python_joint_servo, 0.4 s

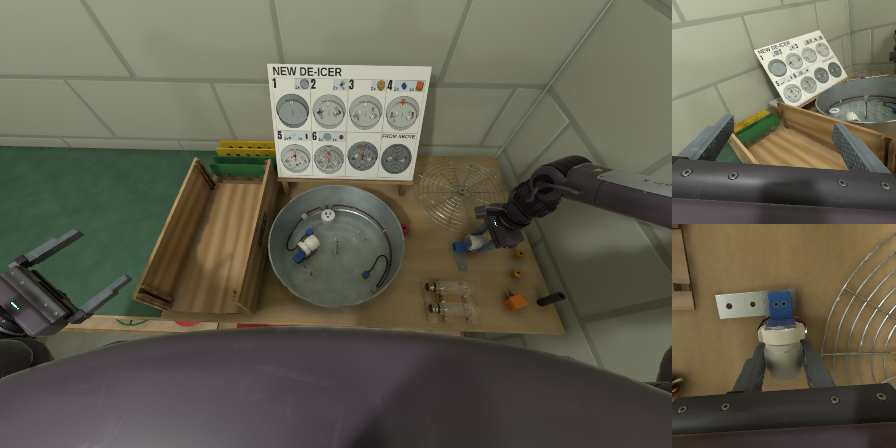R joints 89 62 -123 83 -54 9 -163, 460 -403 34, -1 10 -99, 100 9 0, 38. L joints 54 121 -126 112 59 53 -119, 284 434 268, 82 -57 -7, -56 -75 -35, 110. Torso joints 849. Base. Camera 121 3 684, 51 2 -86, 3 -100 0
right.servo_j([1.550, 1.083, -2.149, 1.443, -0.944, 0.161, -2.842])
right.gripper.move(0.038)
left.servo_j([0.945, 2.118, -2.205, 1.947, 1.037, 0.925, -2.085])
left.gripper.move(0.110)
torso.move(0.849)
base.move(0.000, 0.000, 0.000)

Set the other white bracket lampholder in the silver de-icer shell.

right.servo_j([1.704, 1.181, -2.089, 1.571, -1.136, 0.145, -2.764])
right.gripper.move(0.000)
left.servo_j([0.946, 2.119, -2.206, 1.946, 1.038, 0.926, -2.084])
